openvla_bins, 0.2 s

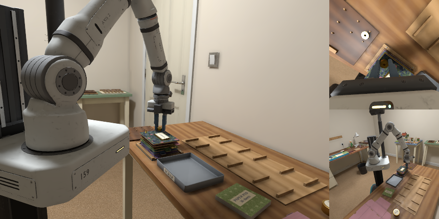R -20 82 949, -4 97 22, 94 11 -31, 23. Base. Camera 363, 4 -98 -22

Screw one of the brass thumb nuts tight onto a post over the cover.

128 128 128 128 129 127 36 128 128 128
